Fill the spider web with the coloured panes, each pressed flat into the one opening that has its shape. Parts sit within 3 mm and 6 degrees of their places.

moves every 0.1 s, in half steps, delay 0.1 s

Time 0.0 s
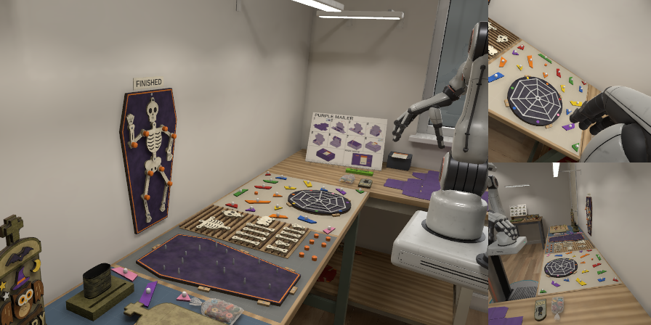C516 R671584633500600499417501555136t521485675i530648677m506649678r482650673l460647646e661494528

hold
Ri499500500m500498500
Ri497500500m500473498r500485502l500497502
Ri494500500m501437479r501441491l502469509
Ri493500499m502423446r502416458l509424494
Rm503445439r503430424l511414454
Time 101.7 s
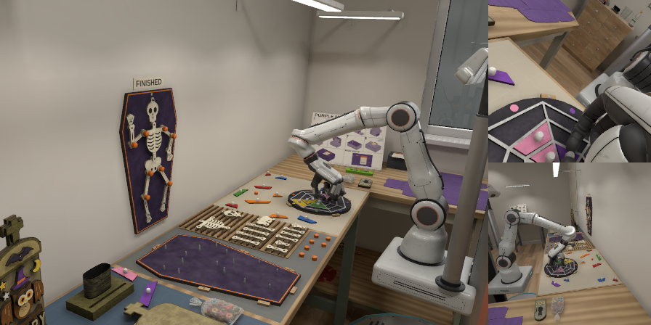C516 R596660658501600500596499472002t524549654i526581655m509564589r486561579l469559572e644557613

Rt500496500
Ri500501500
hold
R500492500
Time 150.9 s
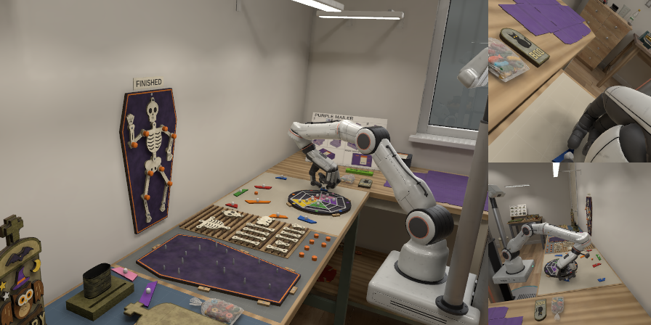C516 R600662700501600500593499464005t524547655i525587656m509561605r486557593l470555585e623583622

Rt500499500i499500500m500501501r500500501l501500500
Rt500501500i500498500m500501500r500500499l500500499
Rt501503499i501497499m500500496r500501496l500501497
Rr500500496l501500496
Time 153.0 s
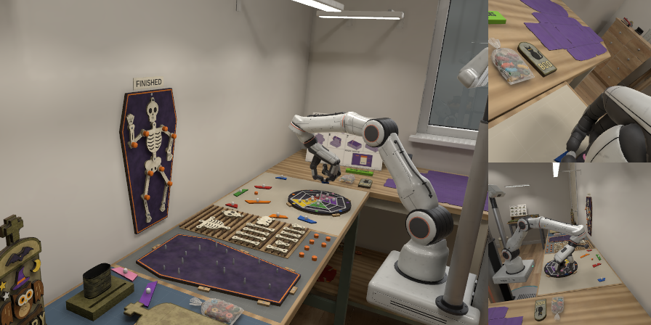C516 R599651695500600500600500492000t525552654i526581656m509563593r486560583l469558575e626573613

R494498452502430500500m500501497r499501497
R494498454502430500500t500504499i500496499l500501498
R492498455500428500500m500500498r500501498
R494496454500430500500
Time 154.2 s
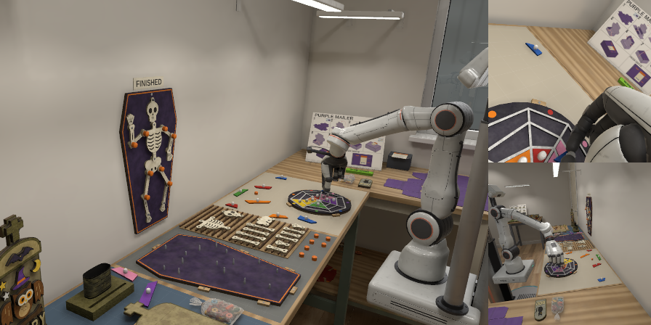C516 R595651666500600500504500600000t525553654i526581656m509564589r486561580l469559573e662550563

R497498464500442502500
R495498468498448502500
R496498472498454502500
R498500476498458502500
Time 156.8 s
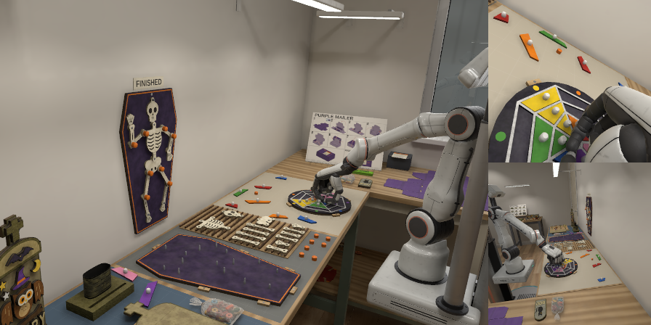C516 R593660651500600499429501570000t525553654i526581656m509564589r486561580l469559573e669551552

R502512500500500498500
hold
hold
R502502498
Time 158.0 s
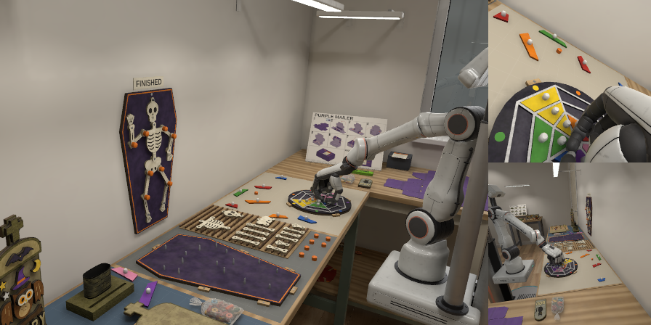C516 R593659651500600499429501570000t525553654i526581656m509564589r486561580l469559573e669551552

R502516502
hold
R502514500
hold
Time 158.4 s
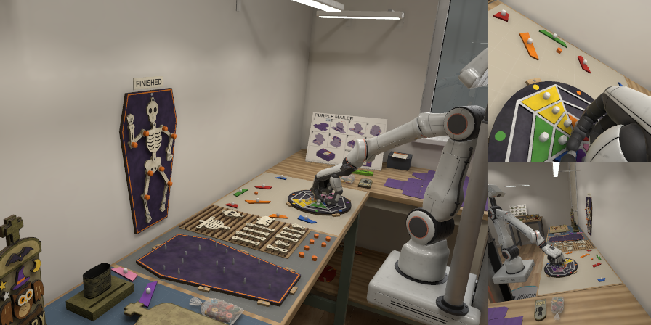C516 R593660651500600500429500570000t526553653i526580655m509564589r486561580l469559573e669551553

hold
R502504500
R502494500
R502492500
R502494500500498500500
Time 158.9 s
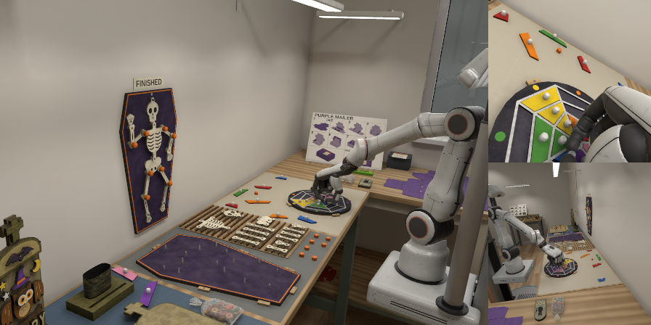C516 R593659651500600500429501570000t525553654i526581656m509564589r486561580l469559573e669551552

hold
R500502500
R500506500
R500508500
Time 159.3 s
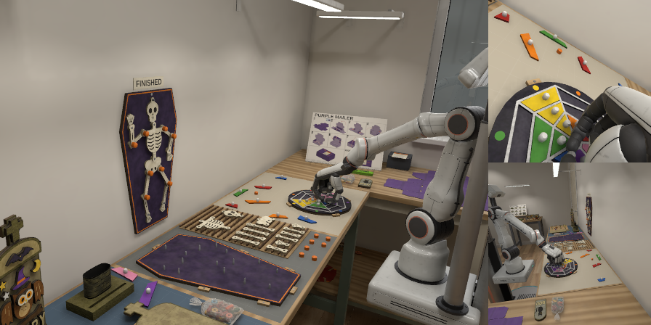C516 R593659651500600500428501569000t525553654i526581656m509564589r486561580l469559573e669551552

R502510500
R502516500
hold
hold
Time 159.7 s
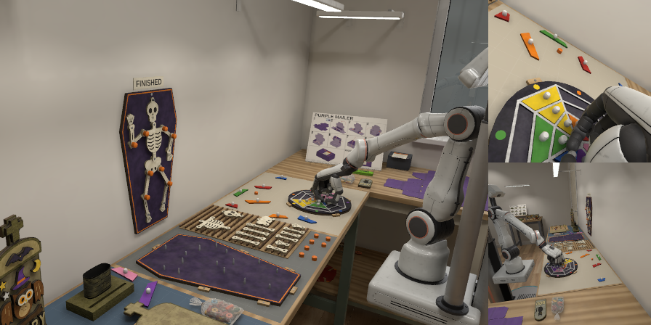C516 R593660651500600500428500569000t525553653i526581655m509564589r486561580l469559573e669551553

R502508498
R502500498
R500486500
R500474500
R500470500
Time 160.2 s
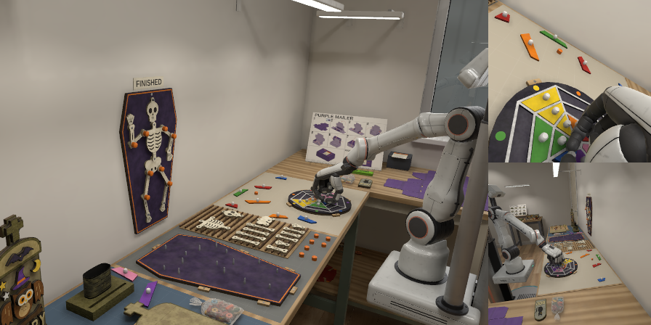C516 R593658651500600500428500569000t525553654i526581656m509564589r486561580l469559573e669551552

R500478500498498500500
hold
R500498502500498500500
R500500500500498500500
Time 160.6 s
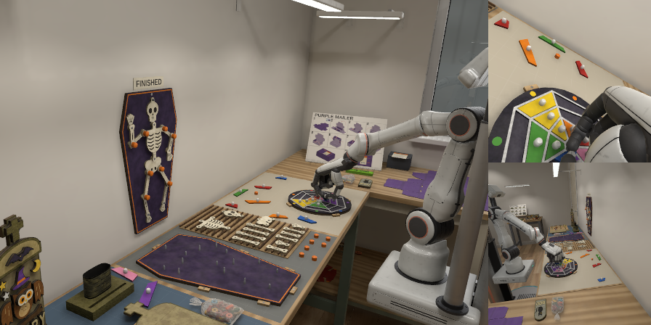C516 R593655651500600499427501569000t525553654i526581656m509564589r486561580l469559573e670552551

hold
hold
R500508498506498503500
R502516498511498507500
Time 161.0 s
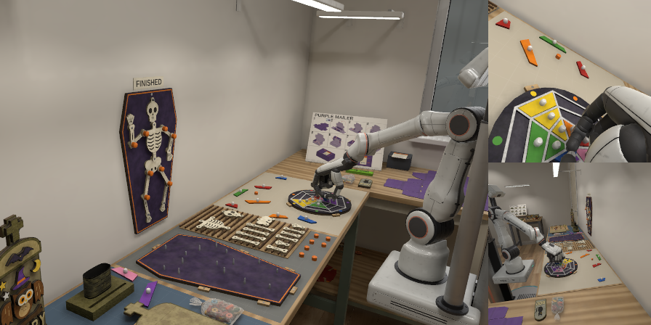C516 R593655652500600500427500568000t525553654i526581656m509564589r486561580l469559573e670552551

R504520498508498505500
R502518500
R500514500
R500512500
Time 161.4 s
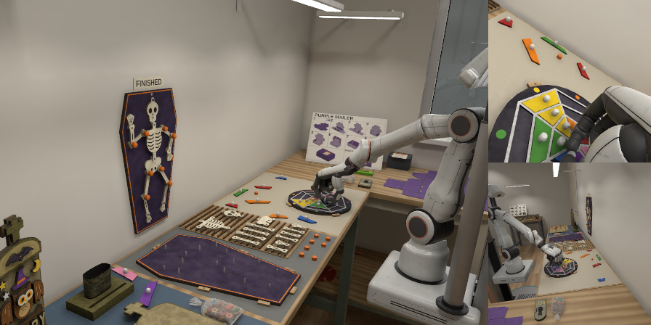C516 R593659651497600504426495567000t525553654i526581656m509564589r486561580l469559573e670552550

R502512500
R502514500
R502514500
hold
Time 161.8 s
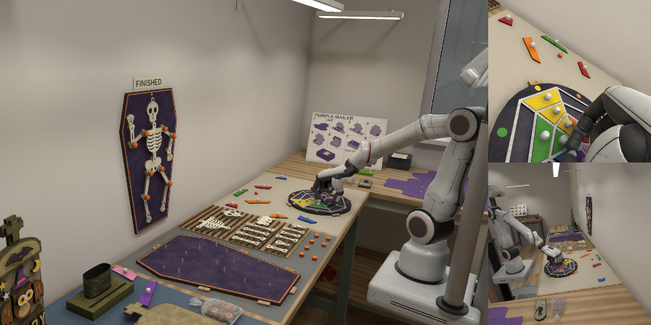C516 R593660652497600505426494567000t525554653i526581656m509564589r486561580l469559573e670552550

hold
R500502498
R500494498
R500492500
R500494500500502500500
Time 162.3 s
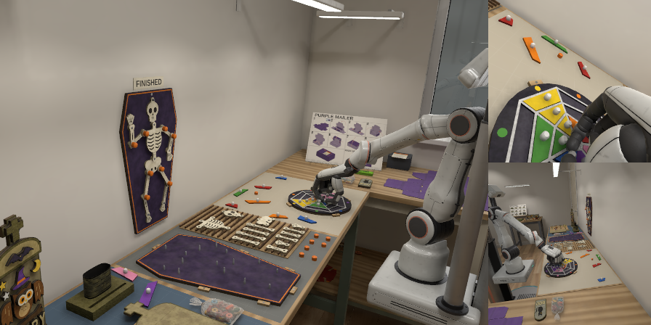C516 R593660651497600504426495567000t525554654i526581656m509564589r486561580l469559573e670552550

hold
R500500500
R500504500
R500508500
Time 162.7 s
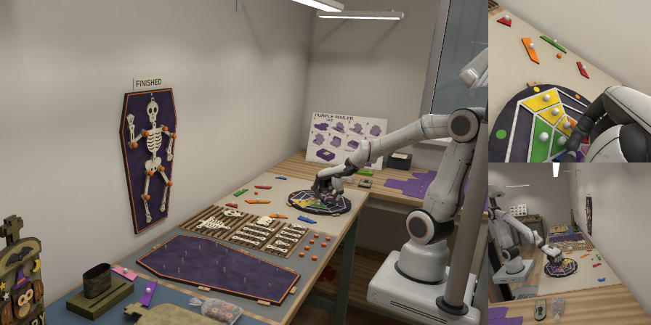C516 R593659651497600505426495568000t525554654i526581656m509564589r486561580l469559573e670552550

R500512500
R500514500
R502514500
hold
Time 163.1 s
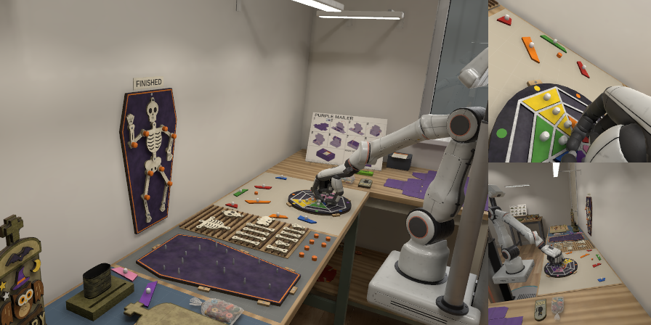C516 R593660652497600505427494568000t525554653i526581656m509564589r486561580l469559573e670551551

hold
R500502498
R500494498
R500492498
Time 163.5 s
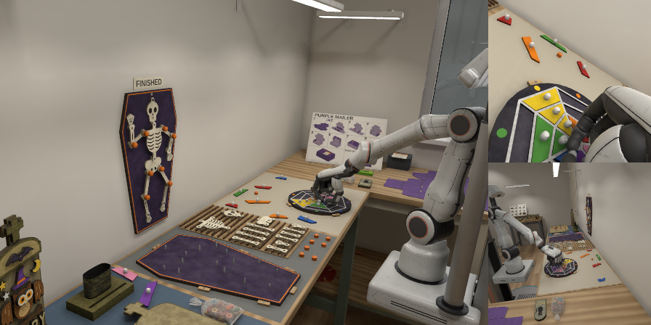C516 R593660651497600505427495568000t525554653i526581656m509564589r486561580l469559573e670552550

R500494498
R500498498500498500500
hold
R500504500
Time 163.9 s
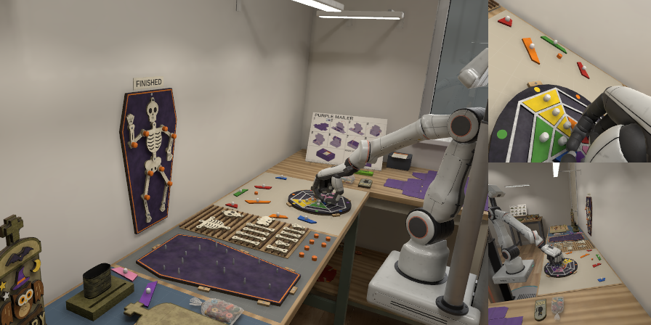C516 R593659651497600505426495567000t525554654i526581656m509564589r486561580l469559573e670552550

R500508500
R500512500
R500514500
R502514498
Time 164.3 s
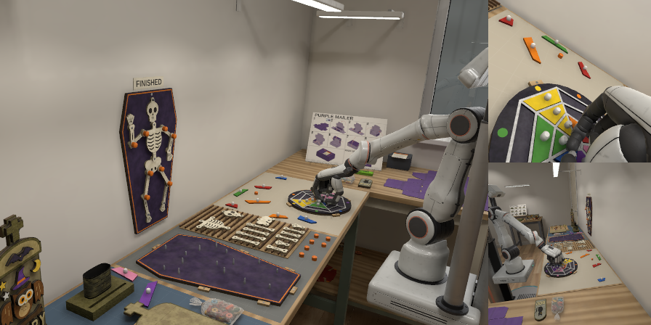C516 R593660651497600505426495567000t525554654i526581656m509564589r486561580l469559573e670552550

hold
hold
hold
R500506498
R500498498
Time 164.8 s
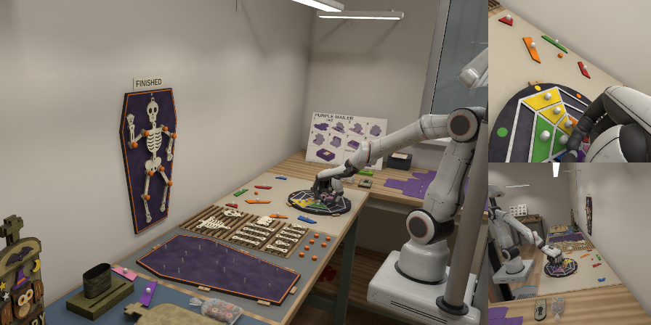C516 R593660651497600505426494567000t525554653i526581655m509564589r486561580l469559573e670552550

R500484498
R500472500
R500470502496500498500
R500480502494498497500
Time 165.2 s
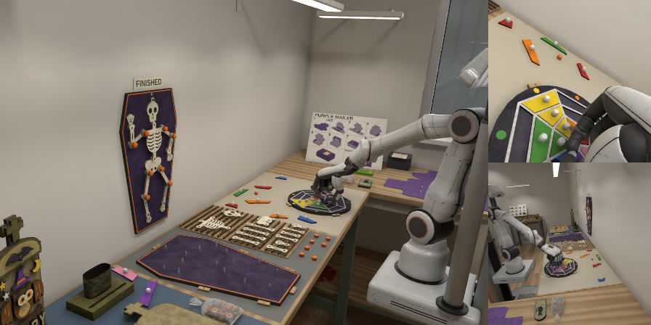C516 R593657651497600505426495567000t525554654i526581656m509564589r486561580l469559573e671552549

R500490502493498495500t500502500i500496499m500500501
R500496502494500497500t500501500i500497499m500500503r500499502l501499502
R500500502496500498500m500499505r500498504l501498503
Rm500499505r500498504l501498504
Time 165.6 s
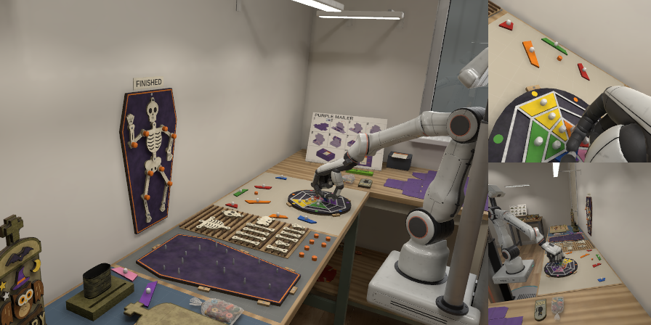C516 R593654651500600500425500567000t525553655i526581657m509563590r486561580l469559573e670552550

Rr500499503
hold
R500500498500500502500
R502506498501498512500
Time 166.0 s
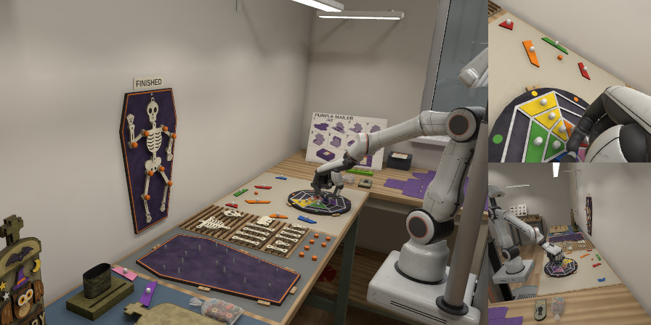C516 R593655651500600499425501566000t525553655i526581657m509562595r486559585l469557577e669551551

R504512498502496520500
R504516500504498518500
R502518500t500503499m500500501
R502518500m500501500
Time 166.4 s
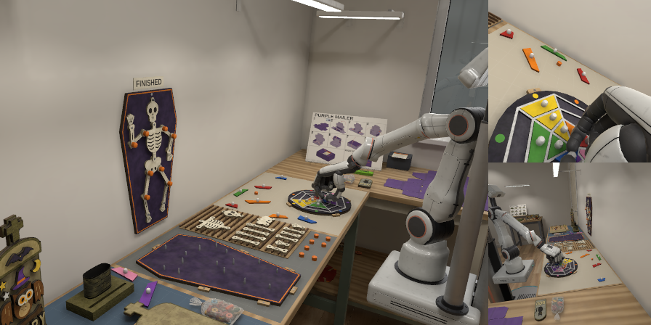C516 R592657651490599500424492565000t525553655i526581657m509562595r486559585l469557577e669552549

R500514500t500502499m500500499
R500512500m499500500
R500514500m500500501
R502514500r500500501l501500501
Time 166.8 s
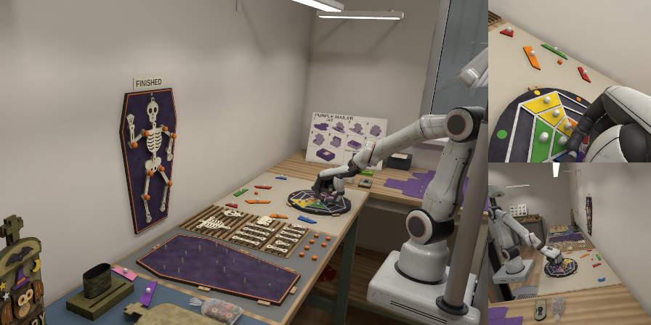C516 R592660651489599501425491565000t525553654i526581657m509562595r486559585l469557577e668551551

R502512498l501500500
Ri501496499m500500499r500500499
Rt500502501m500500498r500501498l500501498
Rt500502500i501495498m500500497r500501497l500501497
R500504498m500501496r500501497
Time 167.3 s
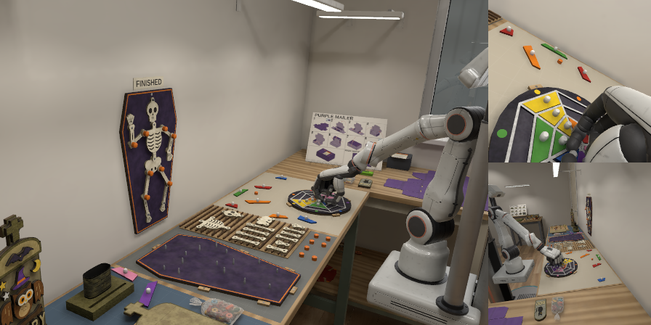C516 R593660651489599501425491565000t525554653i526582656m509563595r486559584l469557577e668551551

R500494498r499501497l500501497
R500490498m500501497r499501497
hold
R498496498500498500500
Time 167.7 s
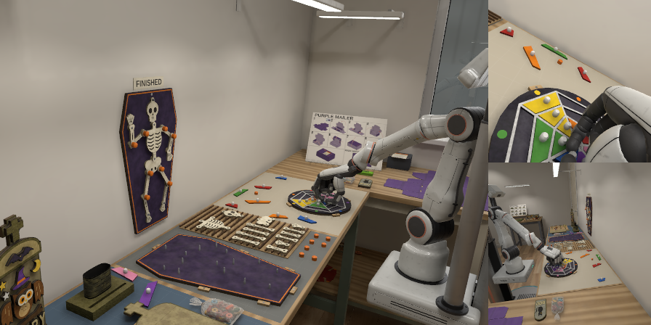C516 R593659651489599501425492565000t525553654i526581656m509564590r485560581l469559573e668552550

R498500500t500502500i500497499
R500504500t500501500i500498499m500499502r500500502l501500502
R500506500m500499504r500499503l501499503
R500510500m500499505r500499504l501499504
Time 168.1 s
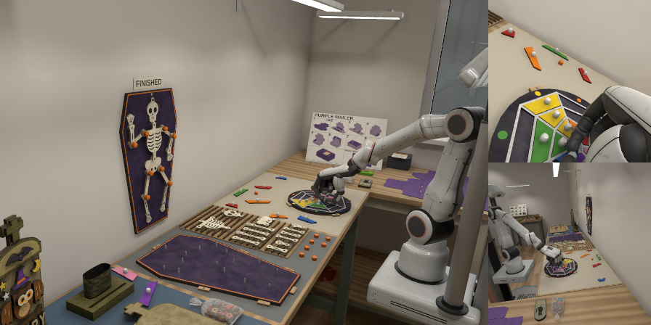C516 R592659651490599501424492565000t525553654i526581656m509564590r485560580l469559573e668551551

R500516500t500502499m500500504r500499503l501499503
R502516498t500503499i500497499
Rl501500500
Rt500502501i501496499m500500499r500500498l501500499
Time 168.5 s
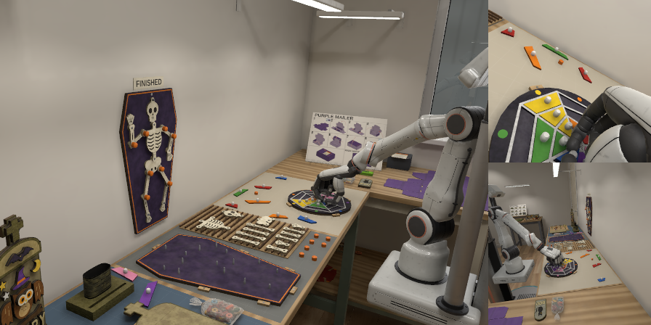C516 R592660651489599501424491565000t525554653i526581656m509563595r486559585l469558577e668551551

R500512498i501495499m500500497r500501497l501501498
Rt500503501m500501496r500501497l500501497
R500504498m500501496r500501497
R502496498r500501497l500501498
